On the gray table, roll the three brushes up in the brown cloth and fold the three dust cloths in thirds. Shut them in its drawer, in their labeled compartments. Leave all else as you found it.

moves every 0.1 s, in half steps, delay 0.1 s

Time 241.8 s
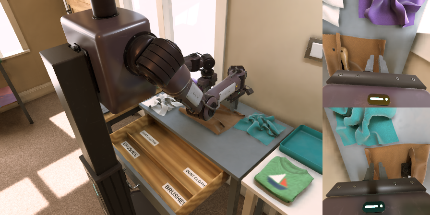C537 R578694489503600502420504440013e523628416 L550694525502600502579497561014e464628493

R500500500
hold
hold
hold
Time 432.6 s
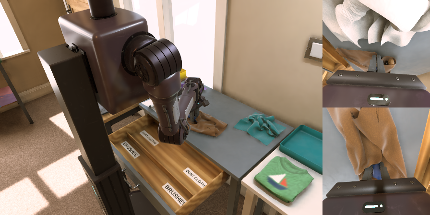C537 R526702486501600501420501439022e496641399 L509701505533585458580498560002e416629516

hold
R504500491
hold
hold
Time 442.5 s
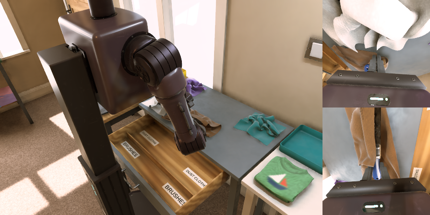C537 R517696487527595519426533441022e511640386 L509702508532586460580498561002e417629517

R497494500508500493500
R498496499
hold
hold
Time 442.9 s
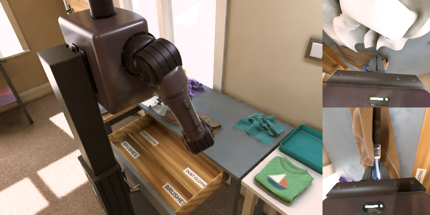C537 R517695487531592523428539443022e516638386 L509702508533586460579498561002e417629517

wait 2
R500496493498500503500
R503496490495500506500
R504496488494500508500
R504496488494502508500 L500498497
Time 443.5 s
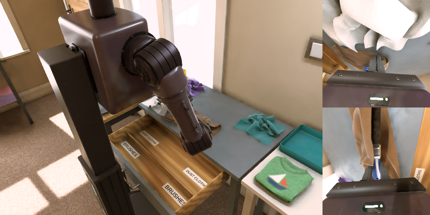C537 R517695486529593522427536442022e514639385 L509702508533586460580498561002e417629517

R504496488495502506500
R505496486495502506500
R505496486494500508500
R505496486494500508500
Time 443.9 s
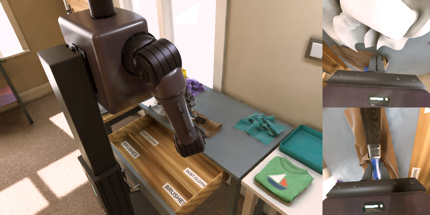C537 R519694484524596518424529442022e509640384 L509702508533586460580498561002e417629517

R504496488494502508500
R504498488495502506500 L500498497
R503498492498500503500
R501498496499500502500
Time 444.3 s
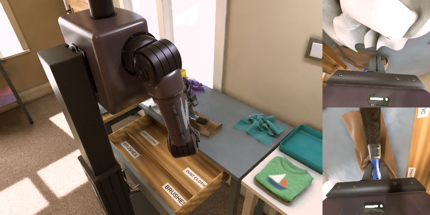C537 R520694482517598513422522441022e503641384 L509702508533586460579498561002e417629517

hold
hold
hold
hold
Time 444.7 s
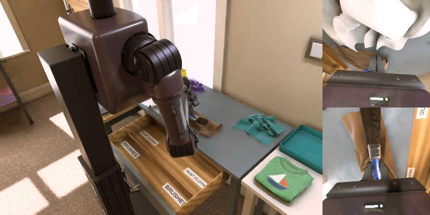C537 R520694482517598513422521441022e503642384 L509702508533586460579498561002e417629517

hold
hold
Re490502510
hold
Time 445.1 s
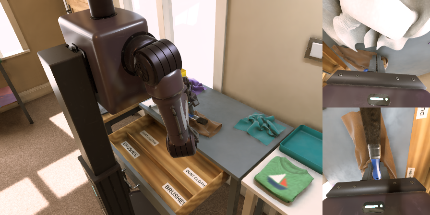C537 R520694482517598513422521441022e502642385 L509702508533586460579498561002e417629517

Re492502514
L500498497500500500526
R506490489500500503500 L496500495
R518476476502498507500 L494500491
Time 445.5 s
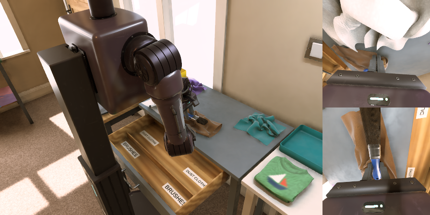C537 R520693482517598513422521441022e501642387 L509702508533586460579498561002e417629517

R525474467504500508500 L491500488
R528484461504502505500 L493498490
R528490461502502504500 L495498494
R526490462501502506500 L494500495
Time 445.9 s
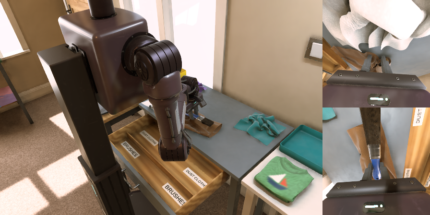C537 R526689475512598515421518441021e496642381 L508702506533586460579498561028e415629516

R525490464502502507500 L494500495
R526490462502502507500e471500498 L494498495
R532492459501504506500 L494494495502502501500
R538498456501508506500 L495490496504500501500
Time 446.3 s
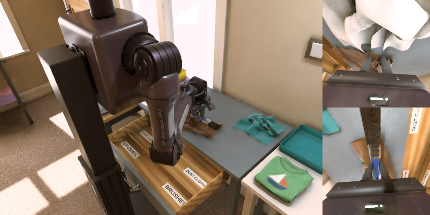C537 R533687466506598516419515444021e488642378 L506702506532586460580498560028e414629516

R542502454501512508500 L497486500506500502500
R542502454501512511500 L497486500505500504500
R544502453500510510500 L499486502506500502500
R542504452501510508500 L497486500506500502500
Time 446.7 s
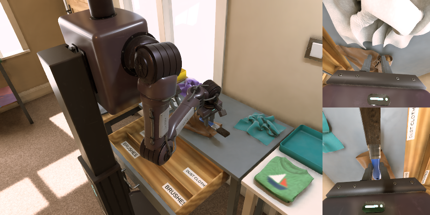C537 R542688456500599517414509450021e481642382 L506699506531588464580497560028e413628517

R542504452501510508500 L497486500505500504500
R541502453501510508500 L497484500505500504500
R540506458500510510500 L498480503510500503500
R535516464498510509500 L497472508518498506500e506484522
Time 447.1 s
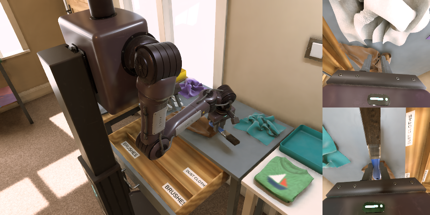C537 R550689447495598518410504457021e478642387 L506697507529590467580496560028e413628518

R530522467497510508500 L496466512523498510500e513476533
R529522469498510506500 L496464512523498510500e520474536
R529522469498508506500 L494466511522498511500e525474534
R529522469497508508500 L494466511522500511500e531474531
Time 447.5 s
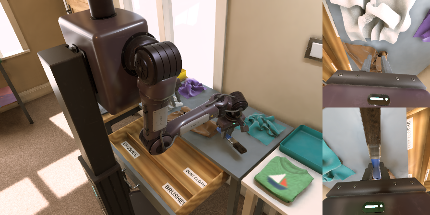C537 R557694440490598517407497463021e481642392 L505690509523596483579492561028e414623523

R521516476498506506500 L497474508517500508500e526480522
L498488503
R499500494500502500500
hold
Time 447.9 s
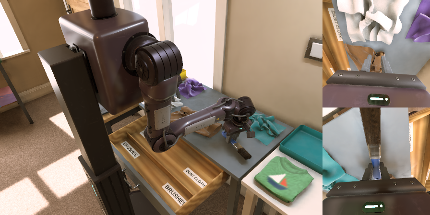C537 R561697437487598517406493466021e484642395 L505686511519598492579490560028e419619528

R498498499
hold
hold
R500500500 L500498497
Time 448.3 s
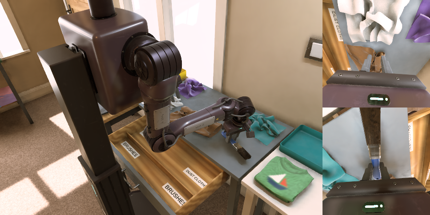C537 R561697436487598517406493467021e484642395 L504686511519598492579490560028e419619528

hold
hold
hold
Re514502498
hold
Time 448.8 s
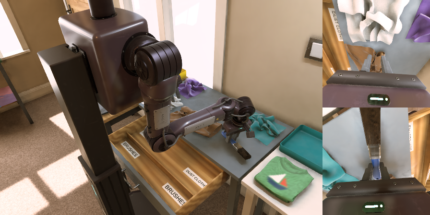C537 R561697437487598517406493467021e485642395 L504685511519598492579490560028e419619528

R501498498e521502496
Re525502497
Re524500498
Re524500498
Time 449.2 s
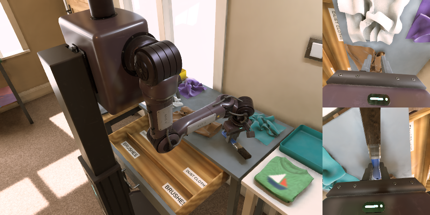C537 R561697437488598517406494467021e488642394 L504686511519598492579490560028e419619528

Re526500499
R500502497
R500506497
R498508499
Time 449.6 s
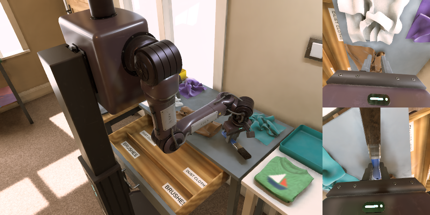C537 R561697437487598517406494467021e491642393 L504686511519598492579490560028e419619528

R498510499
R498510499
R498508499
R498508499
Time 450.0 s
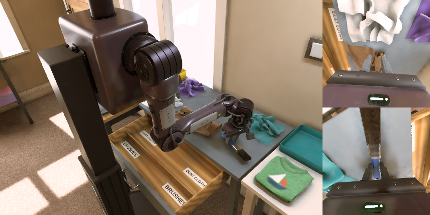C537 R561700437487598517406493467021e490642396 L504686511519598492579490560028e419619528

R500510497
R500510497
R498510499e506498515
R498506499e509498512
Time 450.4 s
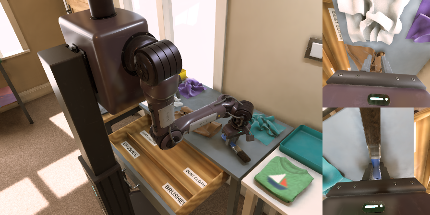C537 R561702437487598517406493467021e490641398 L504686511519598492579490560028e419619528

hold
R500500497498498499500
hold
R500498497500500500515
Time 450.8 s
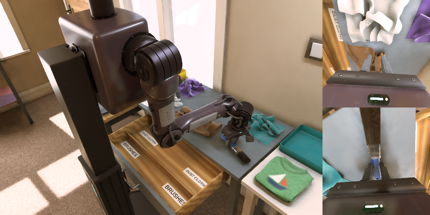C537 R561703437487598516406494466021e490641399 L504686511519598492579490560028e419619528

R500498497500500500514
hold
hold
hold
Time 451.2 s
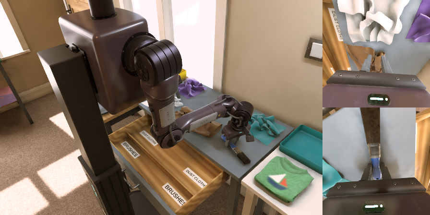C537 R561703437488598516406494466037e490641398 L504686511519598492579490560028e419619528

hold
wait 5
R497498498
hold
hold
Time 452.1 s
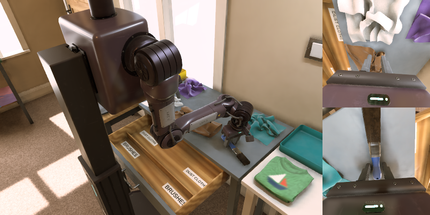C537 R561703437488598516406494466035e490641398 L504686511519598492579490560028e419619528

R500496497
R501484496500500497500
R501472496498498493500
R501466496496496492500
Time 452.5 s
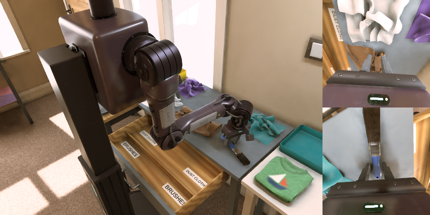C537 R561701436489598516406495466035e490642397 L504686511519598492579490560028e419619528

R502466497496494492500
R494466505496488489500
R482462517497482485500
R477460523498480483500
